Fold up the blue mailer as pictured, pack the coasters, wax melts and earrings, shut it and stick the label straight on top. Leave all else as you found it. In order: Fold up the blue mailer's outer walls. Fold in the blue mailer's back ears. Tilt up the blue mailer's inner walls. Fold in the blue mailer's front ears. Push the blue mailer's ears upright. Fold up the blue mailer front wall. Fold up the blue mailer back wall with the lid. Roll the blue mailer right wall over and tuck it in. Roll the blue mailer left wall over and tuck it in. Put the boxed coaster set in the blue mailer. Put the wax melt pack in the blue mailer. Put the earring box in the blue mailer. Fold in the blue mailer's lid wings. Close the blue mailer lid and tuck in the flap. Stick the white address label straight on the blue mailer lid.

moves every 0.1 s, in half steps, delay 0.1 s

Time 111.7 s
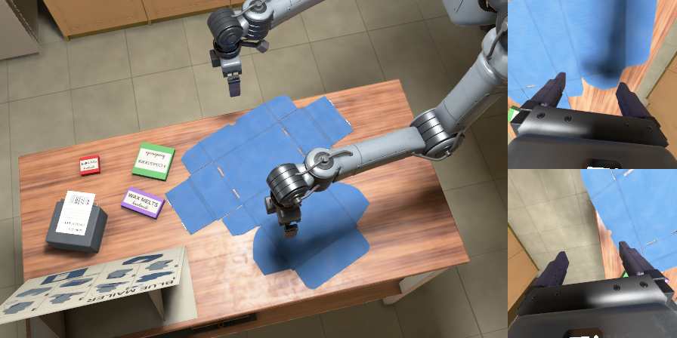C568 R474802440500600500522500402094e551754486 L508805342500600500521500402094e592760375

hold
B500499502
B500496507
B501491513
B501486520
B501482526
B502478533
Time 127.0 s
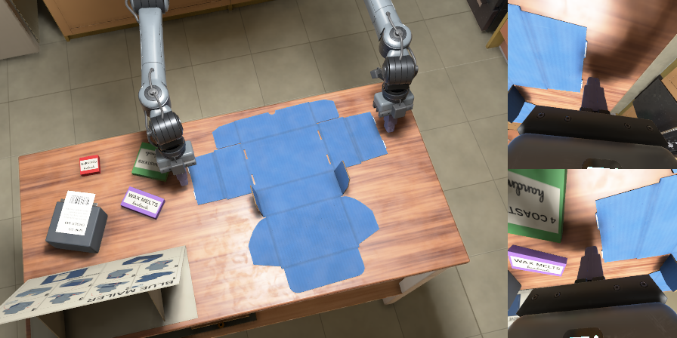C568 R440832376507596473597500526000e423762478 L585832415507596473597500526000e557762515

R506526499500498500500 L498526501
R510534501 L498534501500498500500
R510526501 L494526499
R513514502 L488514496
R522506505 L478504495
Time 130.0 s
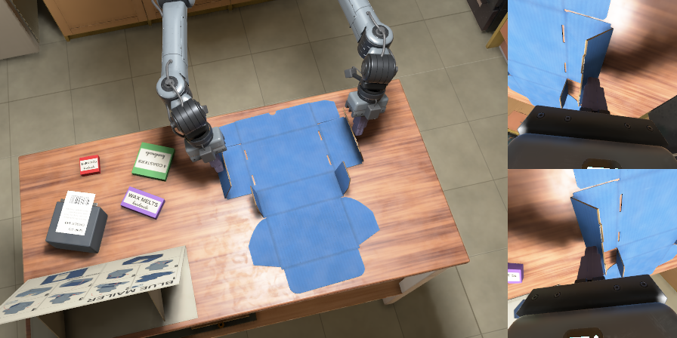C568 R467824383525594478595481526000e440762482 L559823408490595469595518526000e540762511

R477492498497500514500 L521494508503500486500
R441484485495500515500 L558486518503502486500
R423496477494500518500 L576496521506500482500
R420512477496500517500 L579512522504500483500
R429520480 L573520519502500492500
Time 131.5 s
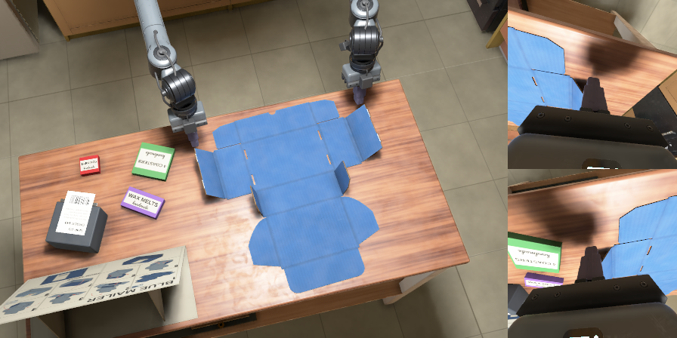C568 R449831405508596474596500526000e413759502 L563831437507596473596500527000e554759540

R539510506e497500488 L464510487
R518504503e500500493
hold
hold
hold
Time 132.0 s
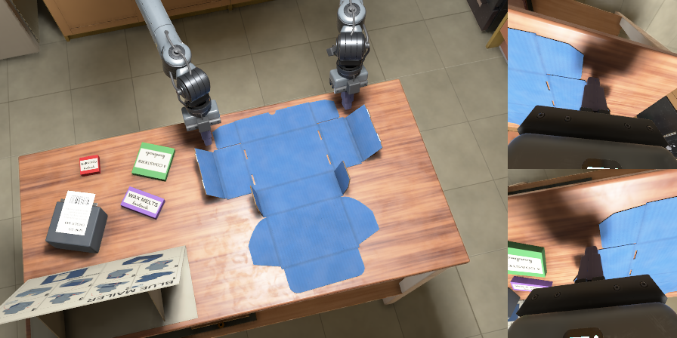C568 R456832407507596474596500526000e411759499 L557832435507596474596500527000e557759537

hold
Re485500491
Re473498484
R499506498 L497506499
R504524500 L497524499
R508534502 L496534498
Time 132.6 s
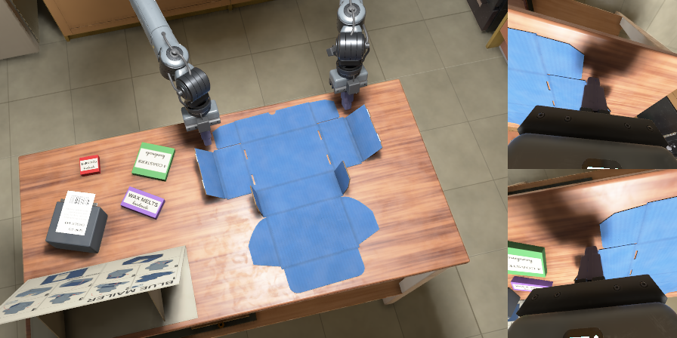C568 R456833407507596474596500526000e407759497 L556833434507596474596500527000e557759537

R506526501 L493526497
R509516504 L490514495
R520506506 L481506495
R525500506 L475500494
R518494506 L483496496
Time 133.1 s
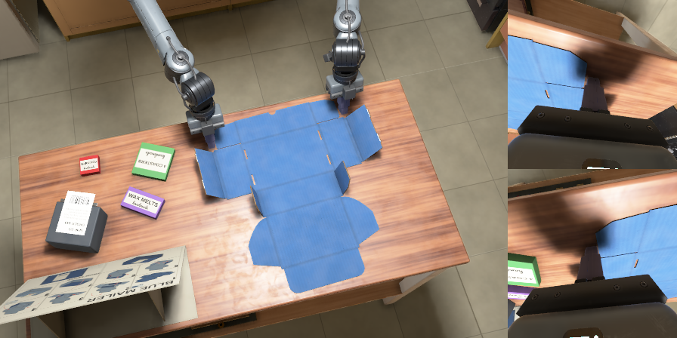C568 R459838408507596474597500526000e408759494 L554838433507596474596500527000e558760534

R515484505 L486484497
R518470506 L483468496
R523458507 L477458493
R530456507 L470456493
R522468505501498497500 L478468495
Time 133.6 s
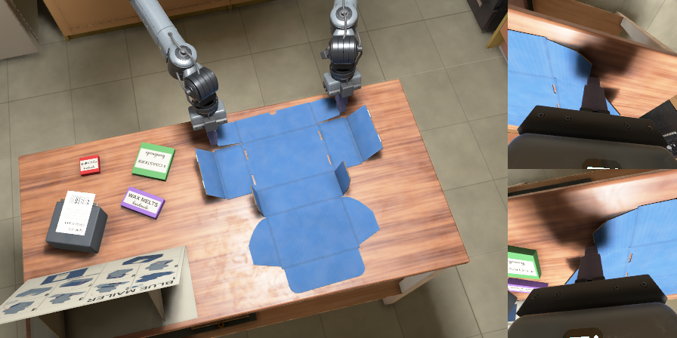C568 R461831408506596473597501526000e407759495 L552831433509596474596499527000e560760535

R493494500 L508494502
R468522494 L531522509
R464548491 L535546511
R482552494 L519552507
R510532501 L491532496
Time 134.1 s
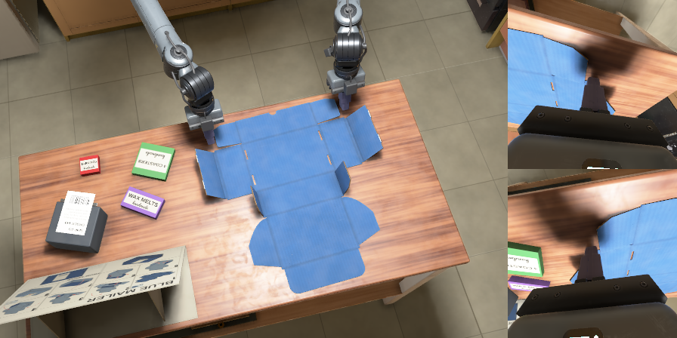C568 R457834407507596474596500527000e408759497 L556834434507596474596500527000e557760536

R528506507501500497500 L470506490498500501500
R526482505500500493500 L474482492497500507500
R524466504502500485500e531502528 L478466495495502515500
R529460508507500472500e573506542 L471460492492502526500
R535460511511500468500 L466460490492502533500
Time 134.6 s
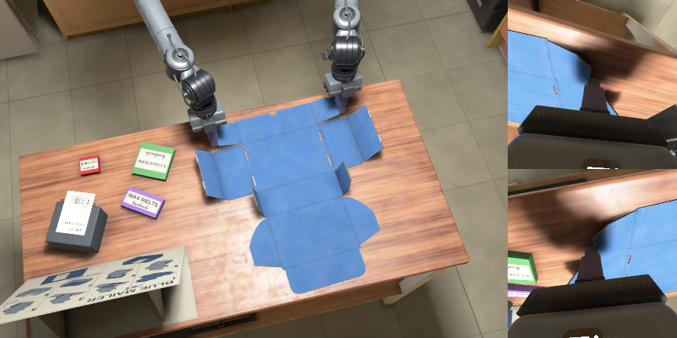C568 R461834408512596474596495526000e411760498 L552834433502596472596506527000e552760536

R542466514509500469500 L457466491492500533500
R550474516508500474500 L450476491494500525500
R554480519505500485500 L446482489497500514500
R560490517501500494500 L443490484497500507500
R557504516501500497500 L439502486
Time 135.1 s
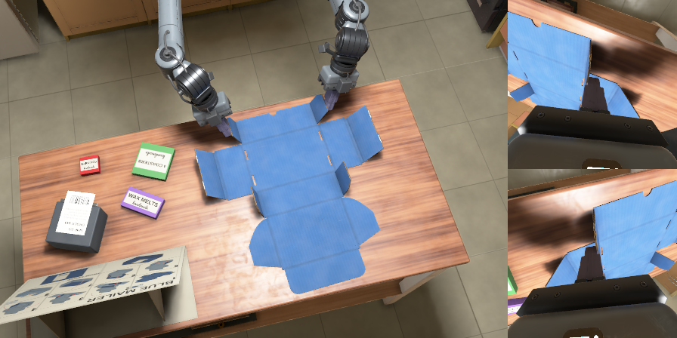C568 R473825411535592481592470525000e434760505 L540826430480592466592530526000e528758533

R554518516 L442518486
R553534514 L449534487
R543542513 L457542487
R527536509 L471538492
R508514502 L492514498
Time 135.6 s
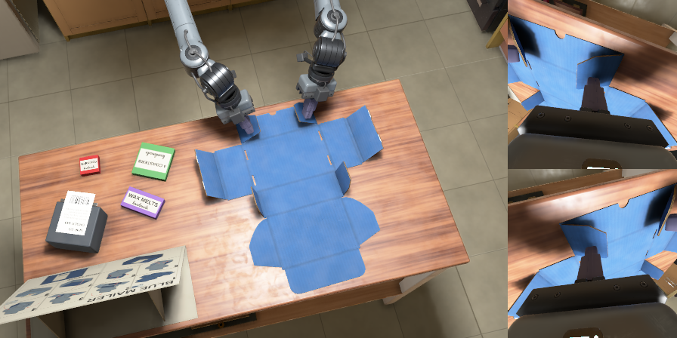C568 R487832415536592482592469525000e430760504 L526832426479591465592531525000e532759532

R485474495 L517472504
R463444490498500504500 L538444512502500496500
R444442485495500515500 L556442515505502485500
R437450482493500523500 L562452516507502477500
R447456483492500526500 L555456513508500474500
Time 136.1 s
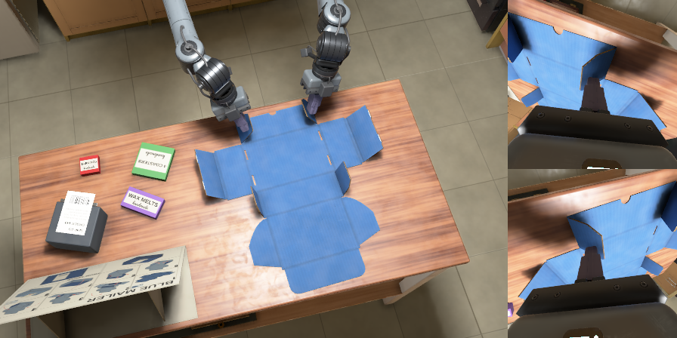C568 R481825414531593480593474526000e428760505 L532825428483593467593526525000e534759535

R461464494496500524500 L533462503507500477540
R479482515501500516500 L498478482507500484540
R491500543505500511500 L468492459508500490540
R492510571508500514500 L442498437513500490540
R493518580507498515500 L432504420511500491540
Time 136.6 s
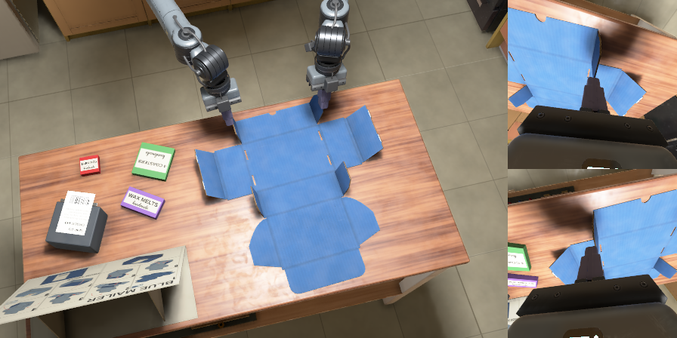C568 R472818416514597478596492526000e412759502 L536817425500596473596507526000e555761528

R494536567506498513500 L434520412505500492540
R495550545505500509500 L438544418501500497540
R501546521 L451562429497500499540
R501534506 L465572447497500499540
R501518502 L481568469497500499530
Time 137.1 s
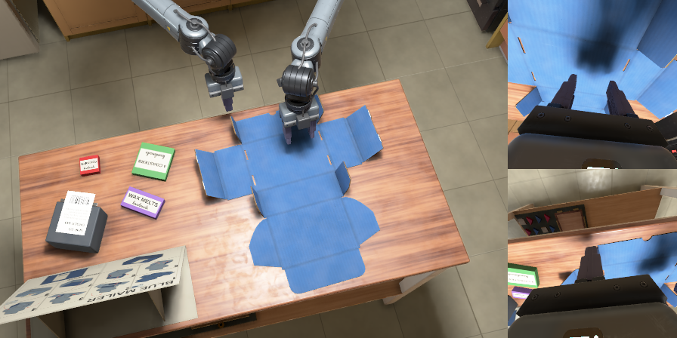C568 R471827431504598483596500526000e399756496 L520825403507597478596500527064e551760498

L493552488
L499532498
L500516500
L497508499
L498508501
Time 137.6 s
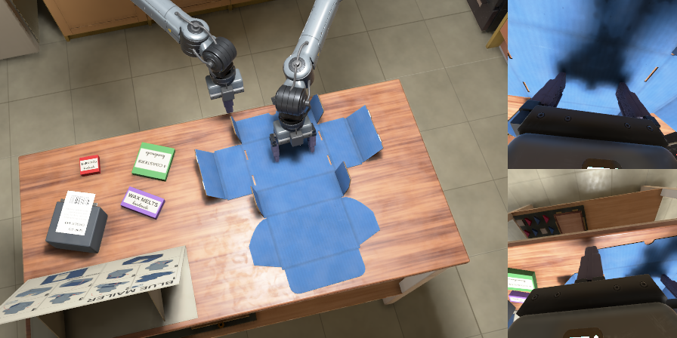C568 R471829431505598483596500526000e399756496 L517837399507597477596499527094e546759492

L499510503
L500516504
L500522507
L499526510
hold
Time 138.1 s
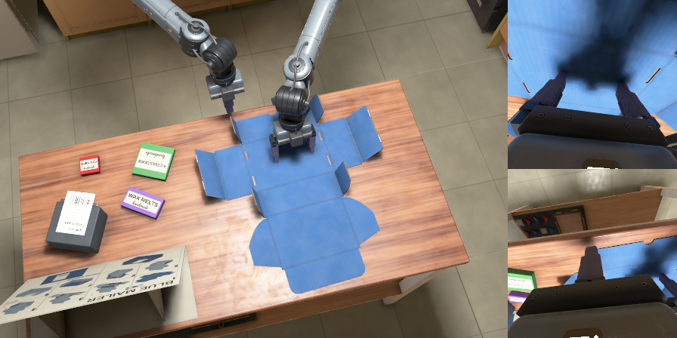C568 R471829431505598483596500526000e399756496 L517838399507597476596500527094e546759492

hold
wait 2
R497498502
R495498503
hold
hold
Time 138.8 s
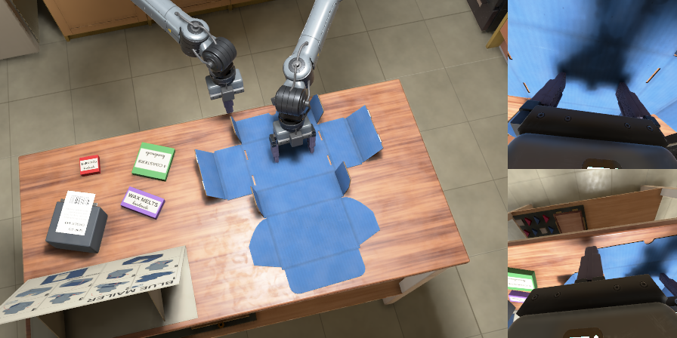C568 R471829431505598483596500526000e399756496 L517838399507597476596500527094e546759492

R501508494
R504514488
R505506485
R503496486
R504484483
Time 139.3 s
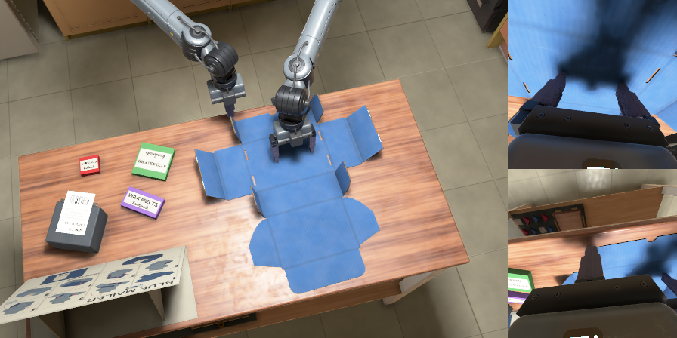C568 R472831428505598483596500526000e401757495 L517838399507597476596500527094e546759492

R504476479501500502500
R505468471503500501500
R507466463503500501500
R510470459506500501500
R511474453507502503500 L500528512503502501500
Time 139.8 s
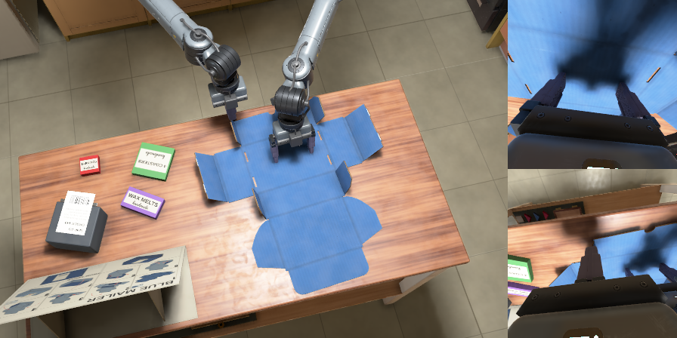C568 R474823422504599486596500527000e408759495 L517838398507597476596500527094e546759492

R513482449508500502500
R514490447507500500500 L501526513
R513500449508500502500
R512508455508500502500
R510514463
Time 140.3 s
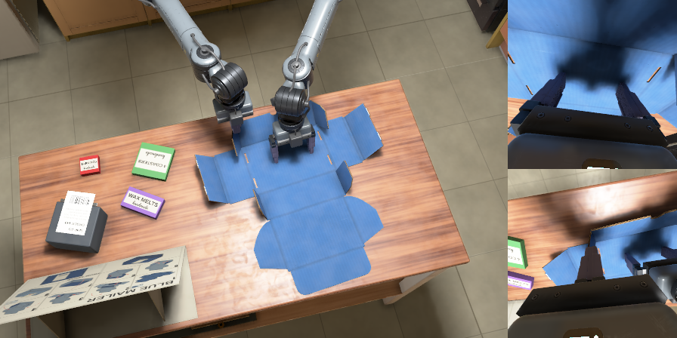C568 R477819408502600494597500526000e425762488 L517838398507597476596500527094e546759492

R506506475
R496498509498500501500
R488490545496500500500
R479496569489500497500
R477502570485500495500
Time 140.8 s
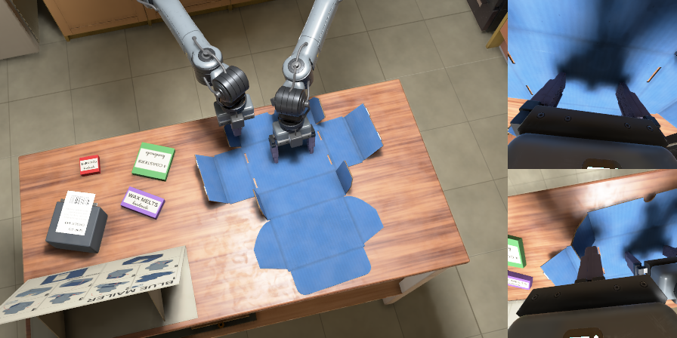C568 R477819410502600492597500526000e426762487 L517838398507597476596500527094e546759492

R486496539485500495500
R498482492486500497500
R506466452483500496500
R511460430480500494500
R519468409480498494500
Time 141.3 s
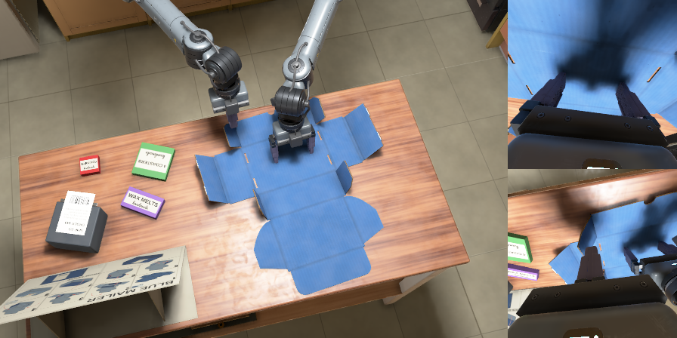C568 R476814410506597476597500526000e411760490 L517838398507597476596500527094e546759492

R526482393482500494500
R534496383485500495500
R538504378489500497500e546494406
R539510377492500498500e551486400
R537512376494500499500
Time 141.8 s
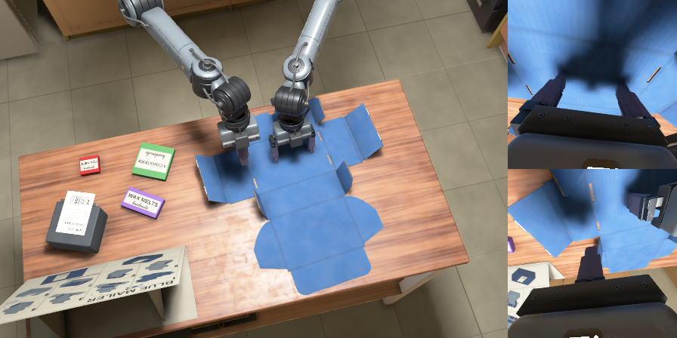C568 R484811378510592463597500526000e419760470 L517838398507597476596500527094e546759492

R536520384
R535528389
R528544412506500501500
R521556438511500503500
R512554469514500503500
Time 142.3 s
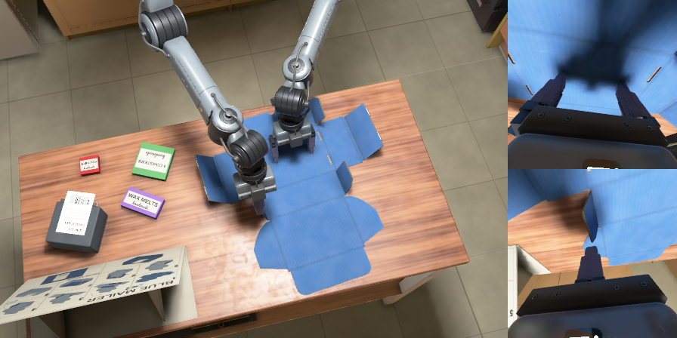C568 R493819348510593464597500526000e437751444 L517838398507597476596500527094e546759492

R505542492511500503500
R500526504
hold
R498504504
R498504504
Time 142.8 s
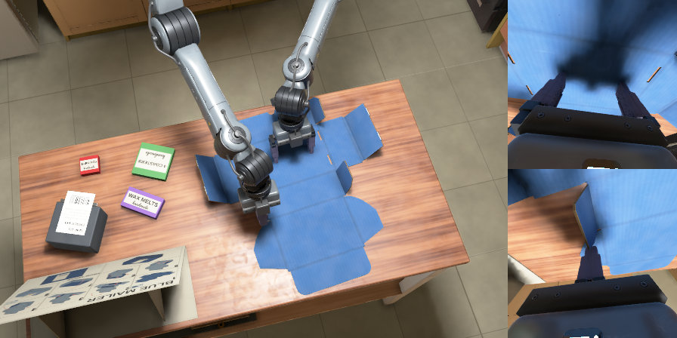C568 R495826345508595470597500526000e445743435 L517838398507597476596500527094e546759492

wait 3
R499504506
hold
hold
R499502503
hold
hold
R510502496501494502500
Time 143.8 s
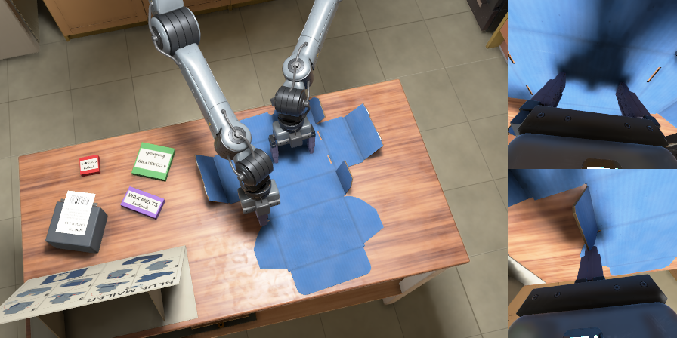C568 R495827346508595470597500526000e446743435 L517838398507597476596500527094e546759492

R518504491501490502500
R513514494 L499526510
R500528507 L498528508
R497522514
R494508513
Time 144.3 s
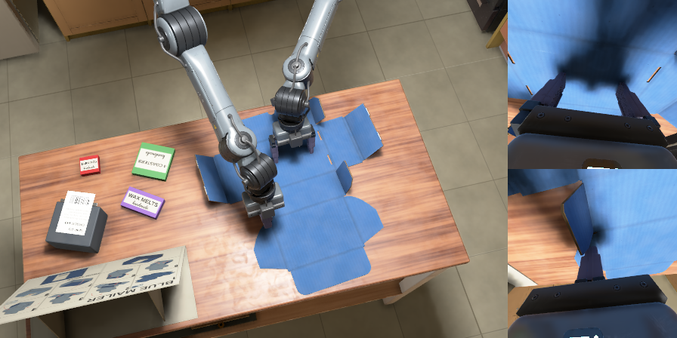C568 R498831345509595471595500530000e450739431 L517838398507597477596500527094e545759492

R491502512
R493498511502500499500
R493492516502500496500
R492484521503500493500
R488478526504500491500
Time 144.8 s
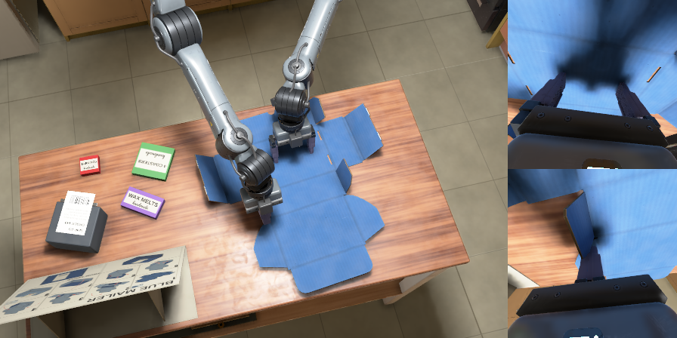C568 R497829348511595471595498530000e447743434 L517838398507597477596500527094e545759492

R486474530504500491500
R484474536504500491500
R483480541505500490500
R481486545507498489500
R481492549509498488500
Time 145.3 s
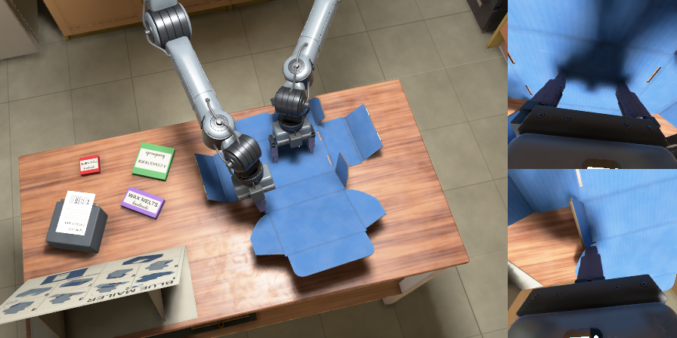C568 R494820355522594473594486531000e439753448 L516838398506597477596500526094e545759492

R484498554507500493500
R488504561505500497500
R494512563506500499500
R496520561
R500528557505500504500
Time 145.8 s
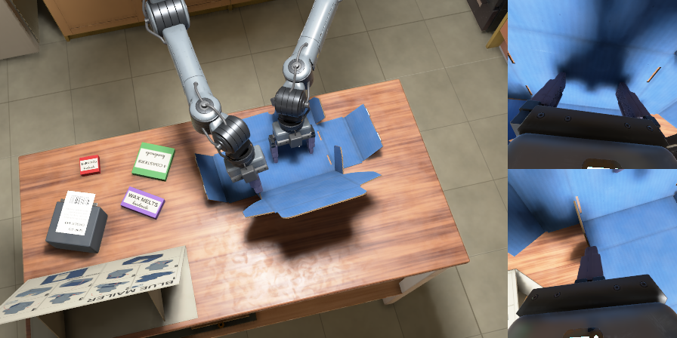C568 R492817366527593474593481530000e437757458 L516838398506597477596500526094e545759492

R502532553503500505500
R505536542501498506500
R504538530499498510500
R499538514499500510500
R494538506 L499524506
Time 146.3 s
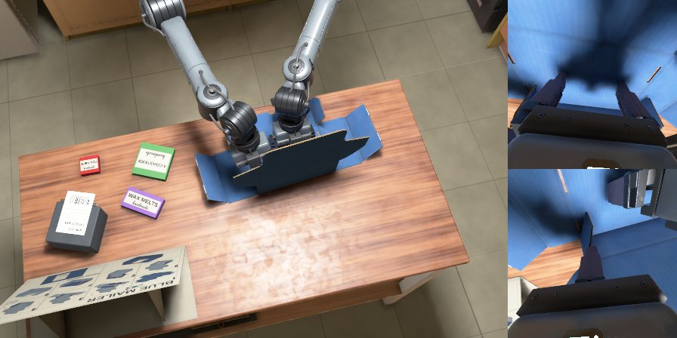C568 R494820376522594474594486530000e433760465 L516838398506597477596500526094e545758492

R493536500499500503500 L506510501500496500500
L510490496499492498460
L512472500494502494460e528502507
L505452504491520489460e546504514
R493534500 L501430516488536481500e568502519
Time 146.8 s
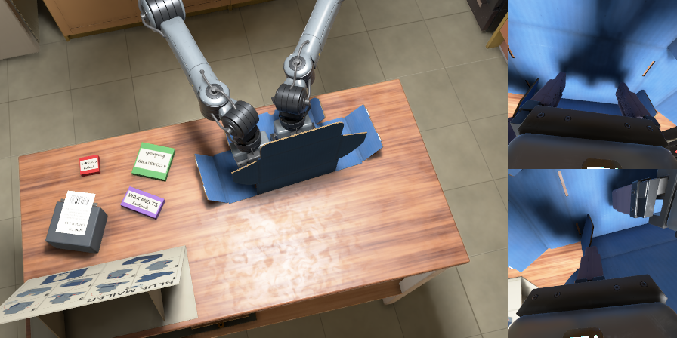C568 R494820376522594474594487531000e433760465 L518834398509596474597498525094e548759492

L499410524485550476500e589494515
L503412531489558474460
L508430532493562474460
L519454531500562474467
L528476534508562474500
